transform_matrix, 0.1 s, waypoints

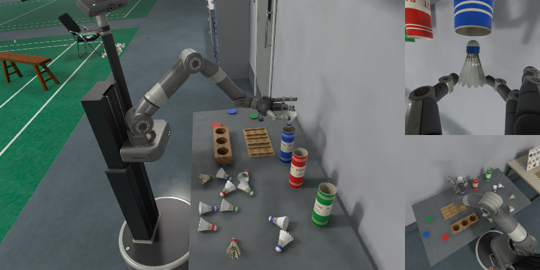R 810 202 326, 92 -37 -12, 37 93 2, 59, tips 0 -43 176, 30 113 166, 0 39 178, -30 106 171. Base. Camera 580 -1069 1133, -16 79 -59, 99 12 -9
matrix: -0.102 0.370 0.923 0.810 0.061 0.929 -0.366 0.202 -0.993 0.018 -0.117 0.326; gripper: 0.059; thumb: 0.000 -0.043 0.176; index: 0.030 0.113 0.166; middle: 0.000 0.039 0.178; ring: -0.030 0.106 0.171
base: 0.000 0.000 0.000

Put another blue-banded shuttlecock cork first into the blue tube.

matrix: -0.108 0.371 0.922 0.810 0.062 0.928 -0.367 0.202 -0.992 0.018 -0.123 0.318; gripper: 0.043; thumb: 0.000 -0.040 0.176; middle: 0.000 0.033 0.177
base: 0.000 0.000 0.001
